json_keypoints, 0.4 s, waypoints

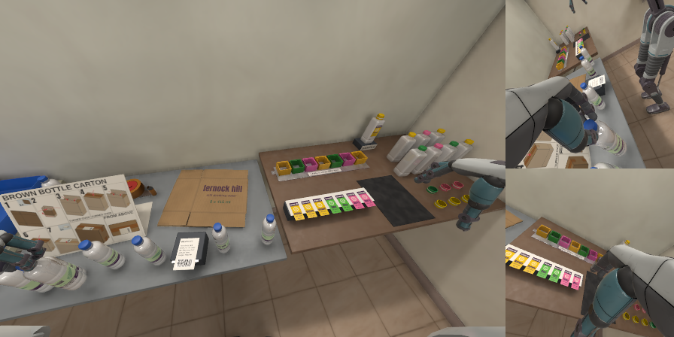R 391 -504 1152, 0 0 -100, 100 0 0, 119, tips 21 -14 152, 30 130 154, 6 130 155. L 260 606 1046, 0 0 -100, -37 93 0, 18, tips 21 -39 153, 34 -76 155, 8 -79 154. Base. Head 0 46. Camera 133 1 1532, 70 0 -72, 0 -100 0
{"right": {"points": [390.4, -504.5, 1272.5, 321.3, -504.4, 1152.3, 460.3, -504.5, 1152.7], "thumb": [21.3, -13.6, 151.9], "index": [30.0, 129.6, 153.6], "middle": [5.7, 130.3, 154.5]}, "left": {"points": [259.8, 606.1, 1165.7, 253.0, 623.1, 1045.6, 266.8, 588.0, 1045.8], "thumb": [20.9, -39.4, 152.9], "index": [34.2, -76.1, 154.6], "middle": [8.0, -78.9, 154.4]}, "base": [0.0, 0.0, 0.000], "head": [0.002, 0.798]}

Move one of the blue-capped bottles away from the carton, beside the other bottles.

{"right": {"points": [390.5, -505.2, 1272.2, 321.4, -505.0, 1151.9, 460.4, -505.1, 1152.4]}, "left": {"points": [259.8, 604.3, 1135.7, 256.0, 615.0, 1015.7, 264.4, 593.5, 1015.7], "thumb": [23.6, -67.7, 142.7], "index": [31.2, -60.7, 148.7], "middle": [7.9, -65.5, 148.5]}, "base": [-0.1, 0.1, 0.000]}
